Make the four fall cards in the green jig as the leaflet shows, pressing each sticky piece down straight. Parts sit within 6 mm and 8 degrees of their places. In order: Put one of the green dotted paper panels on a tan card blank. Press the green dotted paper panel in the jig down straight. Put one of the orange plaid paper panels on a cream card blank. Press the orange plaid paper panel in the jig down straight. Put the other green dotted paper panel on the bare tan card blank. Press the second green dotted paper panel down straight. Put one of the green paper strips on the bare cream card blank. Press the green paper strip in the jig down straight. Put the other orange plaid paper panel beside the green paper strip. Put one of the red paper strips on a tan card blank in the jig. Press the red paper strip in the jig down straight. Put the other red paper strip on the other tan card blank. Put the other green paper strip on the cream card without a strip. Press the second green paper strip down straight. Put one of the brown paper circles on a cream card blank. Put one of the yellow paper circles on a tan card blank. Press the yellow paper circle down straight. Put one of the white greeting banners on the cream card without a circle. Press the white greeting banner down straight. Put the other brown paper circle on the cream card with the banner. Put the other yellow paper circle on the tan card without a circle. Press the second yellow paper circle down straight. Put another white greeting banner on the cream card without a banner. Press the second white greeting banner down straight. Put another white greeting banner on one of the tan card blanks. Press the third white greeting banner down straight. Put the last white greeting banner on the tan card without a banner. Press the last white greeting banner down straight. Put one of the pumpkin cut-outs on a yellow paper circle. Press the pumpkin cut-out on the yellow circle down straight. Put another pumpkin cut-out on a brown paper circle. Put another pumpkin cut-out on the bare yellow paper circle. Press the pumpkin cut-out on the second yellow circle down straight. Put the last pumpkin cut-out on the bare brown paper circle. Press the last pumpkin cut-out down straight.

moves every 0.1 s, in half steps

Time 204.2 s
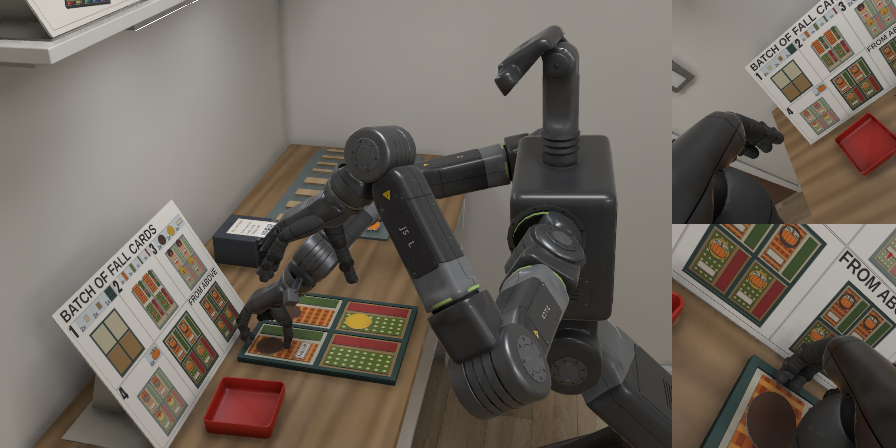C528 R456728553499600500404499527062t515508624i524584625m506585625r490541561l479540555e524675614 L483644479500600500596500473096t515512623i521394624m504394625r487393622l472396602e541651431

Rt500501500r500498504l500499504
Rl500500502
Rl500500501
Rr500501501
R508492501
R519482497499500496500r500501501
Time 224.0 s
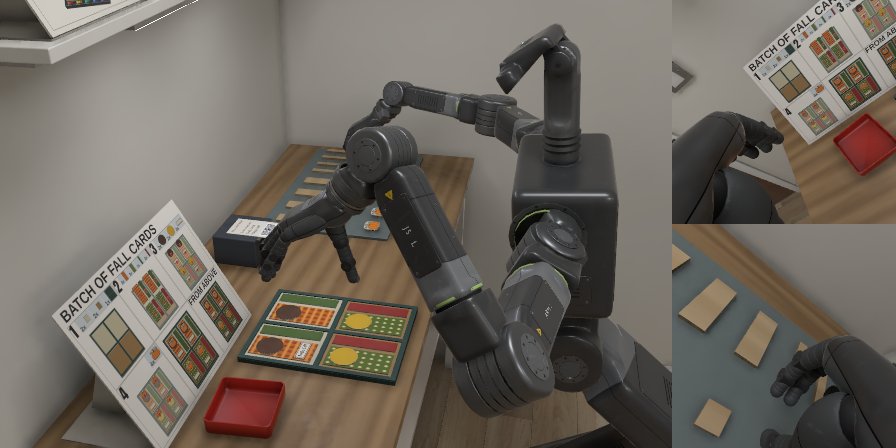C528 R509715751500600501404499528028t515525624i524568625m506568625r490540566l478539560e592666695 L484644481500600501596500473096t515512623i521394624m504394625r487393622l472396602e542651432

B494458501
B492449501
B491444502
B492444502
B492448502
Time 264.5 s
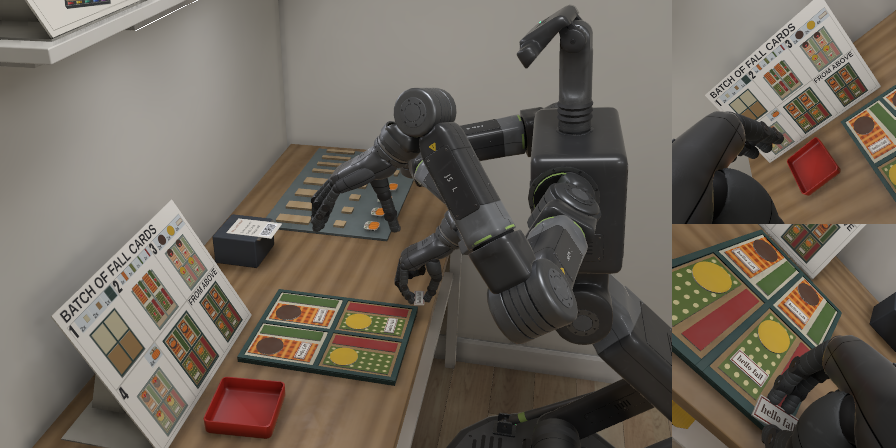C528 R532719574499600500401499510015t515529624i523559625m506559625r490542556l478542551e539670649 L500644516500600500597500474096t515512623i521394624m504394625r487393622l472396602e559650468

B500510496
B501521491
B502532486
B502540482
B502547479
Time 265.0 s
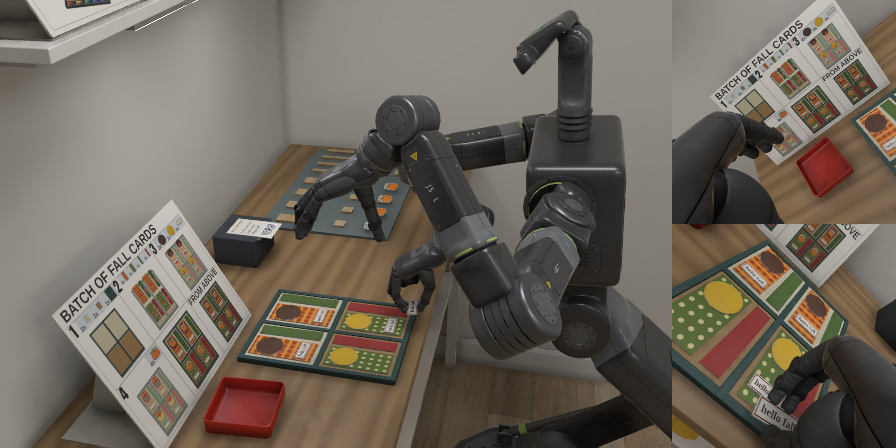C528 R527719564499600500401499514015t515529624i523559625m506559625r490542556l478542551e537670640 L493644507500600500595500470096t515512623i521394624m504394625r487393622l472396602e551651458

B503553477
B504556475
B504555475
B503553477
B502548479
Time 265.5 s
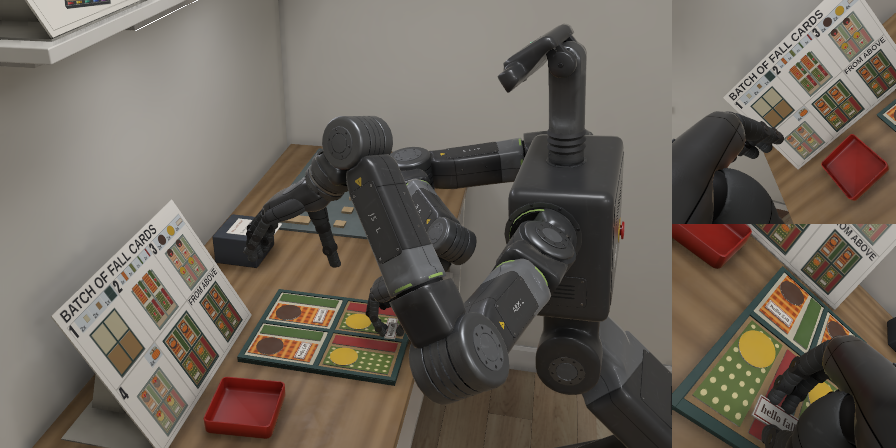C528 R515719545500600501403499523015t515529624i523559625m506559625r490542556l478542551e532670621 L476644491500600500592500462096t515512623i521394624m504394625r487393622l472396602e530651438

B502541482
B502533485
B501523490
Rt500511497m500494497r500501499 B500511495
hold
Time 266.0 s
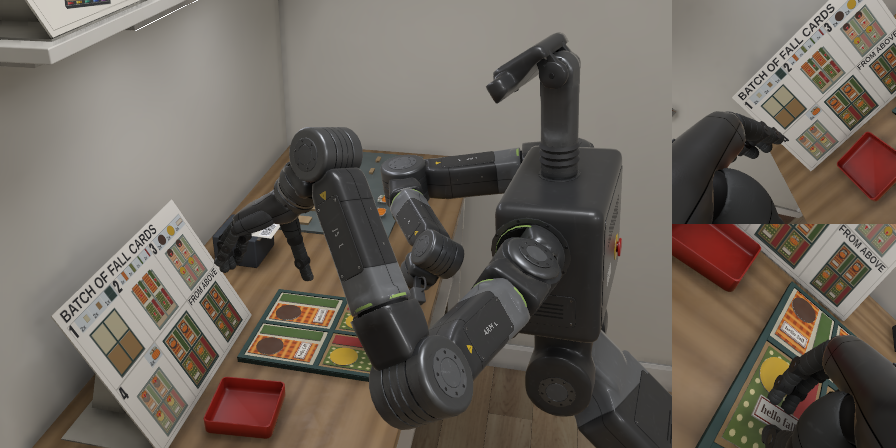C528 R509719537500600501404500527015t515529624i523559625m506559625r490543556l478542551e529670611 L468644484500600500591500458096t515512623i521394624m504394625r487393622l472396602e517650428

hold
hold
hold
hold
hold
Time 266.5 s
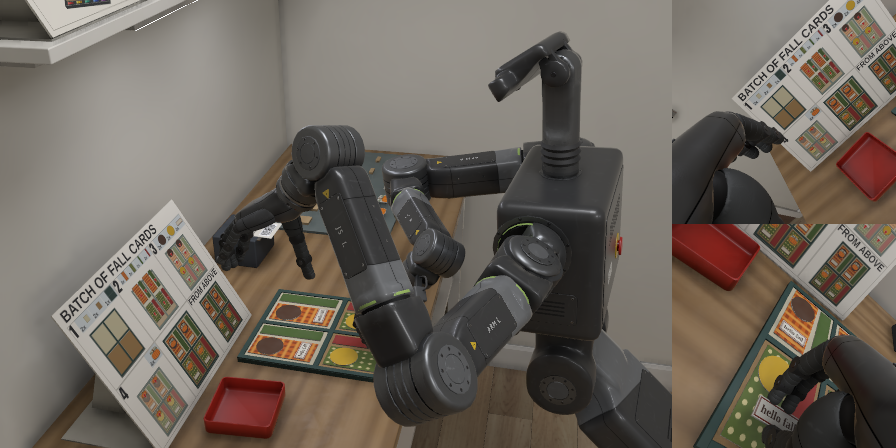C528 R509719538500600501404499527015t515529624i523559625m506559625r490543555l478542551e529670610 L468644485500600500591500458096t515512623i521394624m504394625r487393622l472396602e518651428

hold
hold
R501520506
R499540506e507536505 L502498500
R499550506e512556504
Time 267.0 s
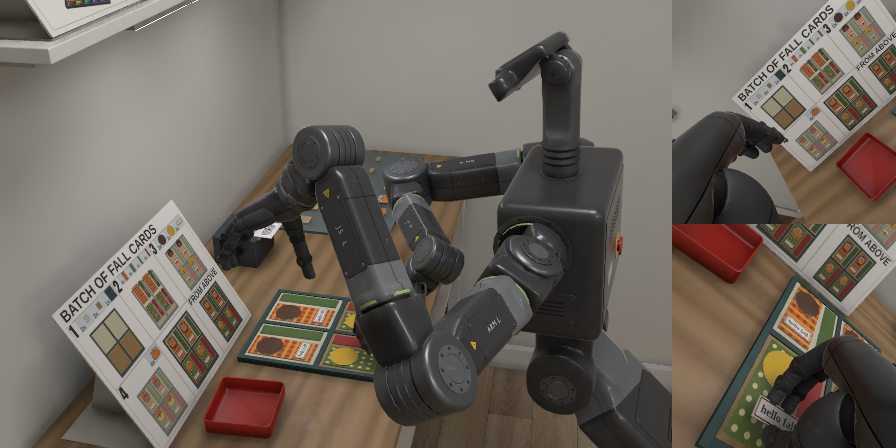C528 R509724538500600501404499527015t515529624i523559625m506559625r490543555l478542551e529673611 L468644485500600500591500458096t515512623i521394624m504394625r487393622l472396602e518650428

R499540504t500508498i500496499m499496498e514558502
R501524504500500502500t500503500i500499500m500498500e510538501
Rt500499500i500501500m500501500
Rt500499500i500501500
Rt500498500i500502500m500502500
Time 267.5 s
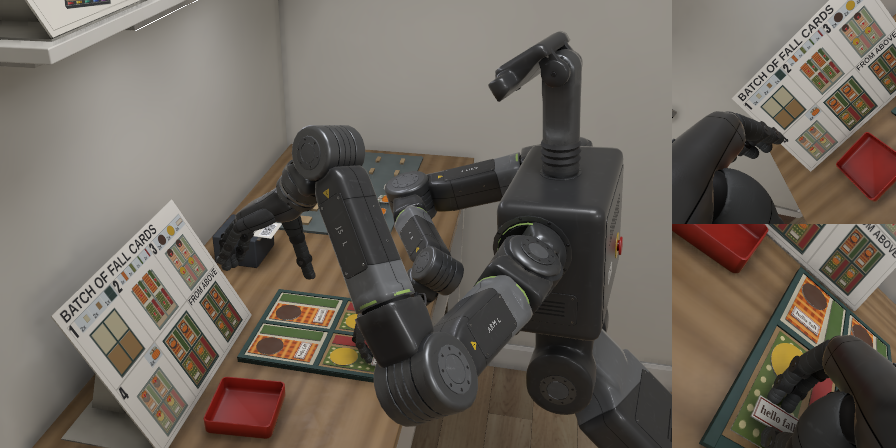C528 R509728539499600500404499527019t515527624i524561625m506561625r490543555l478542551e531681611 L468644485500600500591500458096t515512623i521394624m504394625r487393622l472396602e518650428

Rt500498500i500503500m500503500
Rt500496500i500504500m500504500
Rt500498500i500506500m500506500r500498502l500499502
Rt500501500r500499503l500499503
Rr500498507l501498506
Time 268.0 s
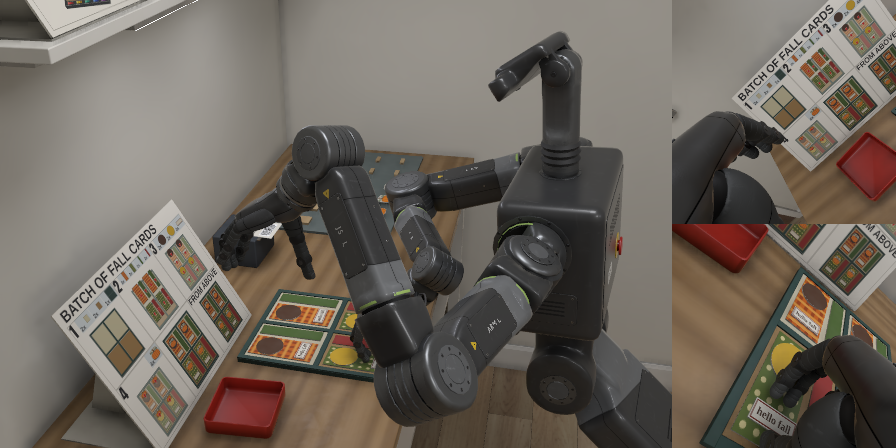C528 R509728539499600500404499527027t515525624i524567625m506567625r490542558l478541553e531681611 L468644485500600500591500458096t515512623i521394624m504394625r487393622l472396602e518651428

Rl500499503
Rr500499503l501497504
Rr500500502l501498503
Rr500500502l501499503
hold
Rr500500502
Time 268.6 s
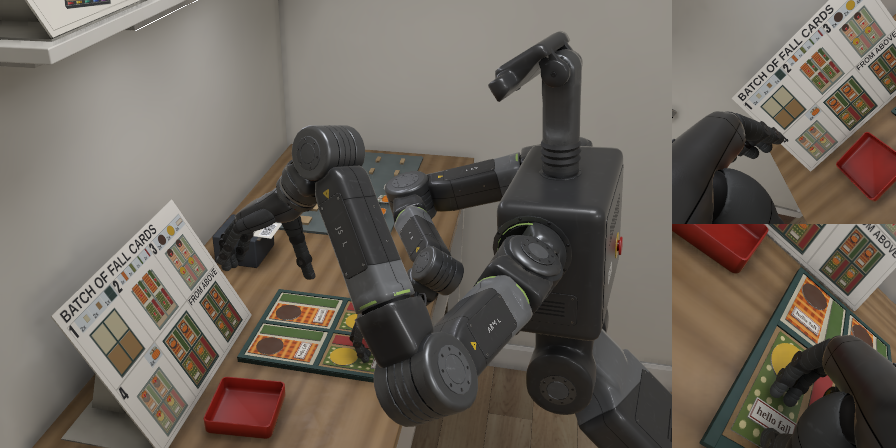C528 R509728539499600500404499527027t515526624i524568625m506568625r490541564l479539559e531681611 L468644485500600500591500458096t515512623i521394624m504394625r487393622l472396602e518651428

R504494501498500498500r500500502l500501501
R510484500499500496500
R521482497497500493500
R531488495498500490500
R529502494498500490500
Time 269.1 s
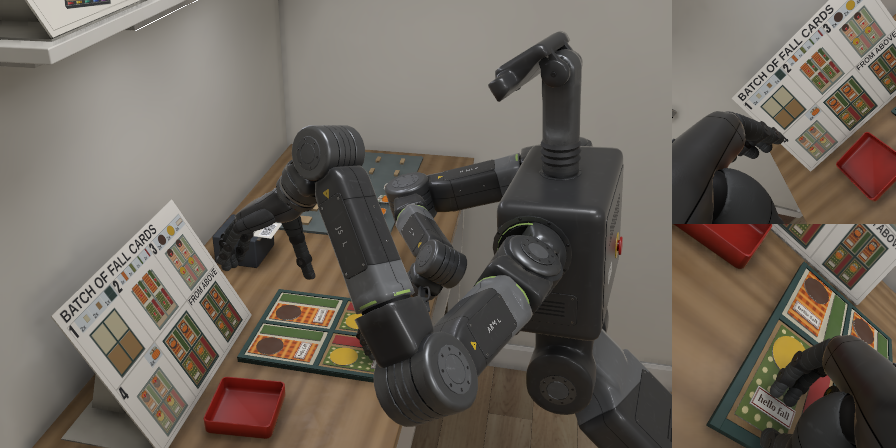C528 R514726538505600499404505527027t515526624i524568625m506568625r490541566l479539560e532681611 L468644485500600500591500458096t515512623i521394624m504394625r487393622l472396602e518651428

R517514496499500494500
R506518499
hold
hold
R501480506t500497500i500503500m500503500
R500458516t500492500i500510500m500510500
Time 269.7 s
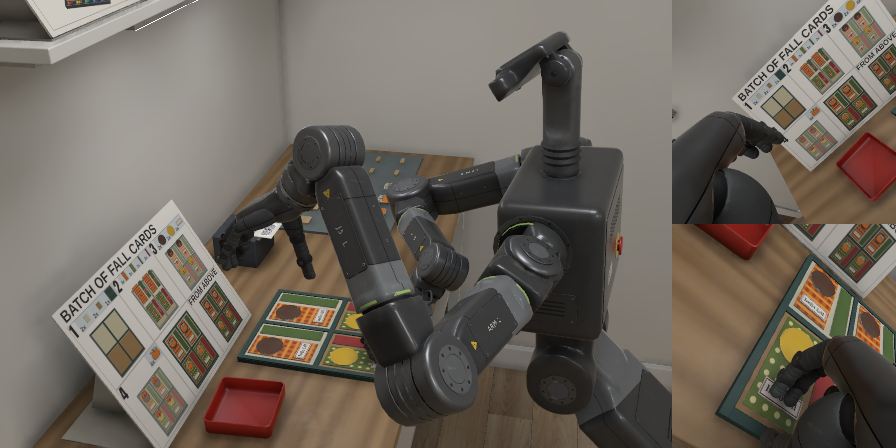C528 R515728537506600498404506527026t515526624i524567625m506567625r490541566l479539560e532683611 L468644485500600500591500458096t515512623i521394624m504394625r487393622l472396602e518651428

R493452545t500490500i500511500m500511500e496454542
R486464577i500508500m500508500e503442575
R480476604i500503500m500503500e521464602
R478482616e538488611
R479486622500500502500
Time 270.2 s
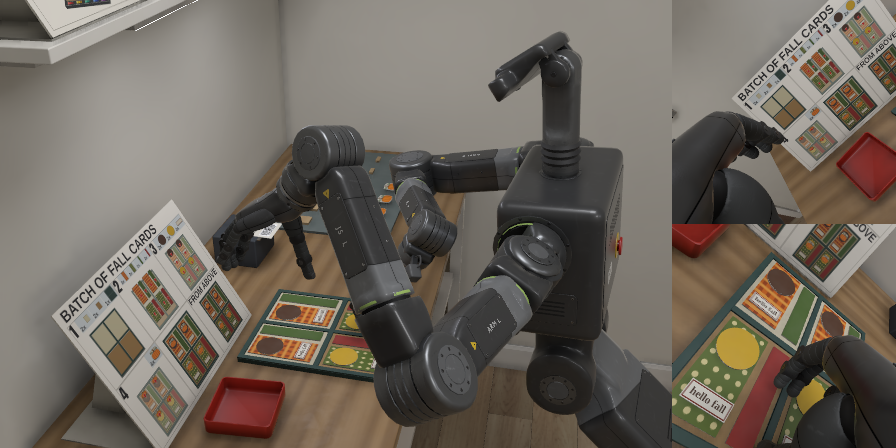C528 R511719556506600498404506527047t515516624i524578625m506578625r490541566l479539560e535675630 L468644485500600500591500458096t515512623i521394624m504394625r487393622l472396602e518651428

R479486622
R482488621
R486488621
R489490624e583478595
R491490624502500502500e588478586
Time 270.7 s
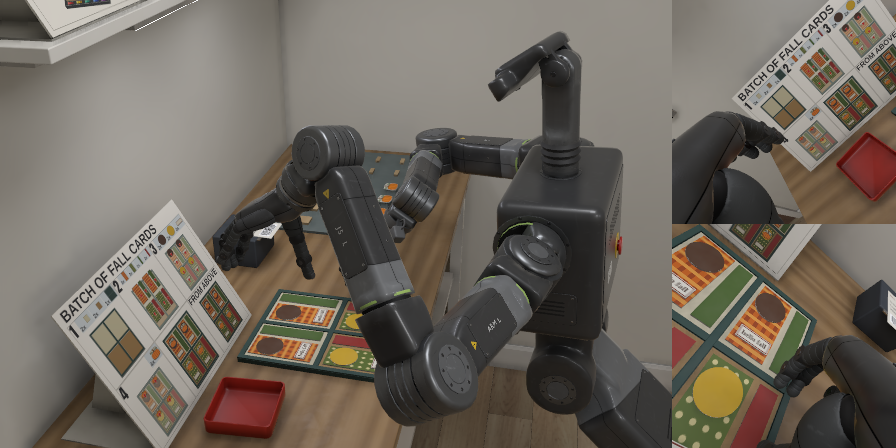C528 R506716586505600498404506526047t515516624i524578625m506578625r490541566l479539560e553671656 L468644485500600500591500458096t515512623i521394624m504394625r487393622l472396602e518651428

R495492625e595480579
R498494623e601486570
R502496624500500502500e604490560
R506496624e605488552
R510498623e601486542
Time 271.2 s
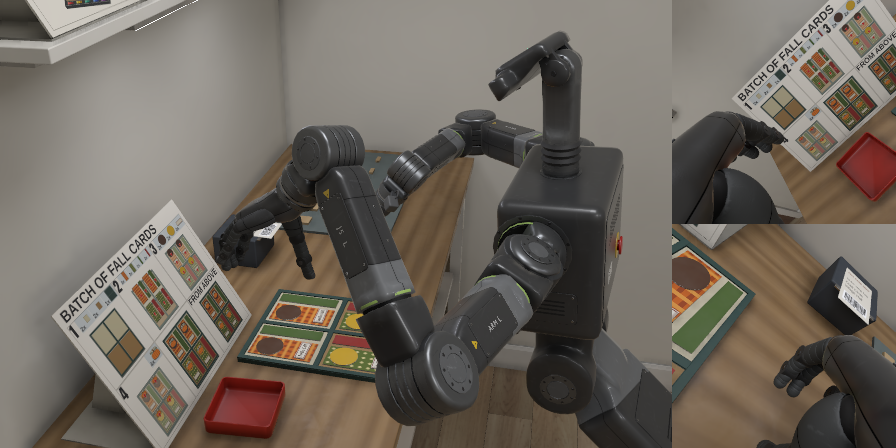C528 R506715617504600499404504526047t515516624i524578625m506578625r490541566l479539560e578668673 L468644485500600500591500458096t515512623i521394624m504394625r487393622l472396602e518651428

R510498623502500502500
R509498625
R511498625
R514500623500500502500
R513500625
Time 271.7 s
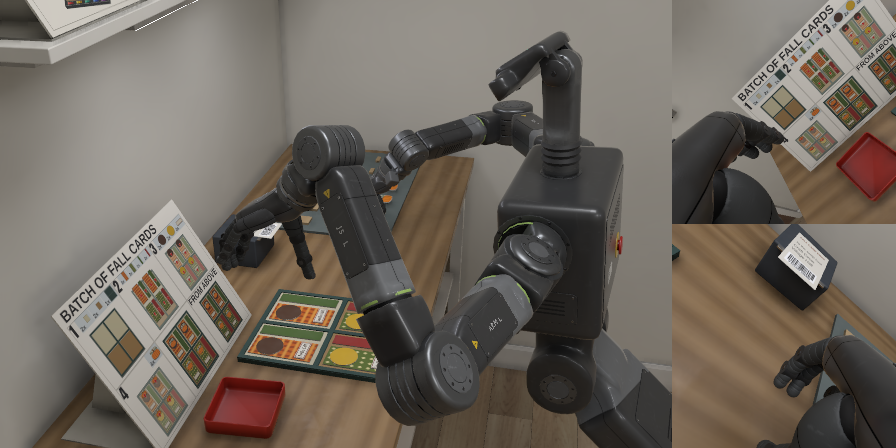C528 R508715647503600499403503526047t515516624i524578625m506578625r490541566l479539560e600665679 L468644485500600500591500458096t515512623i521394624m504394625r487393622l472396602e518651428

R516498624
R518498622500502502500
R522500621e546486501
R524500623502500502500
R526500621
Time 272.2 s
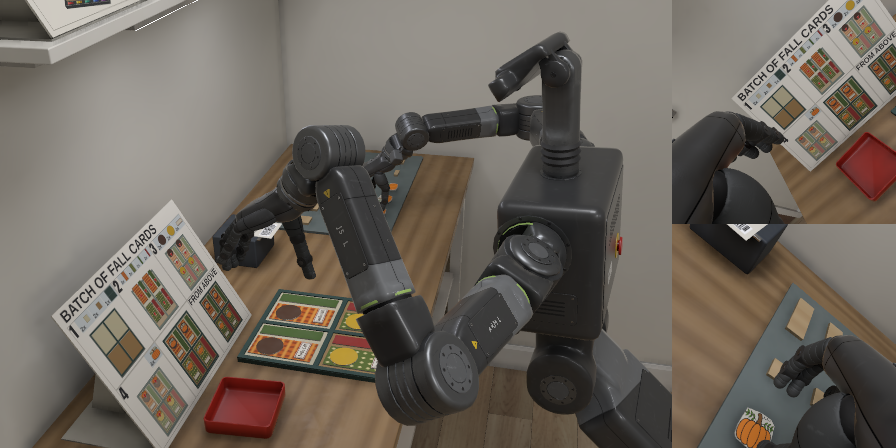C528 R512715677502600499404502526047t515516624i524578625m506578625r490541566l479539560e613663680 L469644485500600500591500458096t515512623i521394624m504394625r487393622l472396602e518651428

R530500620502500502500
R533502618
R533500618
R535500617
R539500617502500502500
